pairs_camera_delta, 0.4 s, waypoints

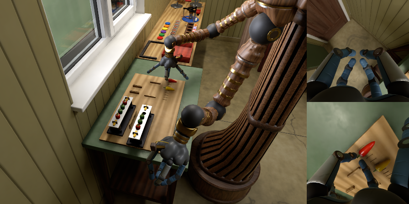R 104 -188 1594, -2 74 67, -24 65 -72, 16, tips 0 -18 179, 146 0 157, 0 18 179, -146 0 157. L 18 295 822, -43 87 24, -89 -45 4, 25, tips 0 22 179, 22 0 179, 0 -22 179, -22 0 179. Camera 981, 2 -74 -67

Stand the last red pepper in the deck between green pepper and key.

R: position x=+0 y=+13 z=+11 rotation rx=+0.0 ry=+0.1 rz=-0.1 grip=+1 thumb thumb_x=+0 thumb_y=-1 thumb_z=+1 index index_x=+0 index_y=+0 index_z=+0 middle middle_x=+0 middle_y=-1 middle_z=+0 ring ring_x=+0 ring_y=+0 ring_z=+0 | L: position x=+0 y=+0 z=+0 grip=+1 thumb thumb_x=+0 thumb_y=+1 thumb_z=+1 index index_x=+0 index_y=+0 index_z=+0 middle middle_x=+0 middle_y=+0 middle_z=+0 ring ring_x=+0 ring_y=+0 ring_z=+0
